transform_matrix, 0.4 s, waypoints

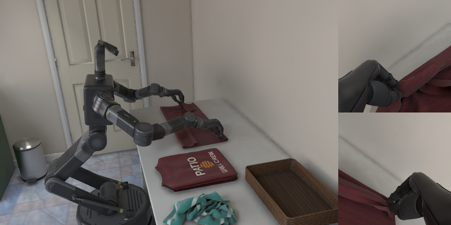R 683 -309 842, 49 1 -87, 87 0 49, 0, tips 13 39 125, 22 49 125, 2 49 126, -12 47 122, -28 49 110. L 574 182 875, 49 0 -87, -87 0 -49, 0, tips 15 -38 125, 21 -52 126, 3 -48 126, -13 -47 122, -27 -49 110. Base. Camera 144 -1890 1667, 15 91 -38, 98 -18 -7
right matrix: -0.006 0.872 0.490 0.683 1.000 0.004 0.005 -0.309 0.003 0.490 -0.872 0.842; gripper: 0.000; thumb: 0.013 0.039 0.125; index: 0.022 0.049 0.125; middle: 0.002 0.049 0.126; ring: -0.012 0.047 0.122; little: -0.028 0.049 0.110
left matrix: 0.004 -0.872 0.489 0.574 -1.000 -0.004 0.001 0.182 0.001 -0.489 -0.872 0.875; gripper: 0.000; thumb: 0.015 -0.038 0.125; index: 0.021 -0.052 0.126; middle: 0.003 -0.048 0.126; ring: -0.013 -0.047 0.122; little: -0.027 -0.049 0.110
base: 0.000 0.000 0.000

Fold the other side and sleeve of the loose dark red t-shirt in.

right matrix: -0.006 0.889 0.459 0.677 1.000 0.005 0.002 -0.310 0.000 0.459 -0.889 0.835; thumb: 0.019 0.072 0.108; index: 0.019 0.031 0.117; middle: 0.005 0.039 0.120
left matrix: 0.004 -0.891 0.455 0.567 -1.000 -0.001 0.006 0.181 -0.005 -0.455 -0.891 0.855; thumb: 0.019 -0.073 0.109; index: 0.019 -0.030 0.116; middle: 0.005 -0.038 0.121
